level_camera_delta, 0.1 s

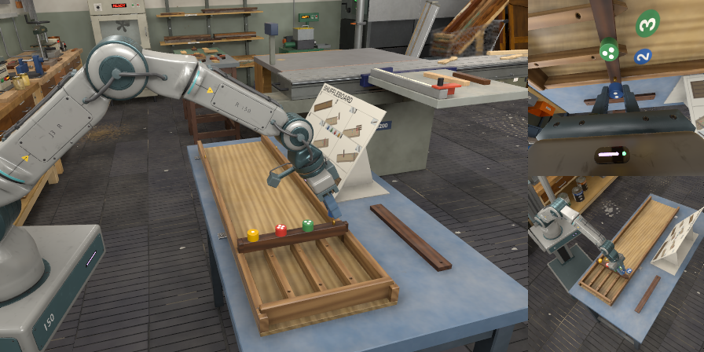R 147 461 800, 43 90 10, -23 0 97, 25. Base. Camera 1419, -1 42 91, 100 3 0

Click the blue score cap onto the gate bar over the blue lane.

R502509500500500500490
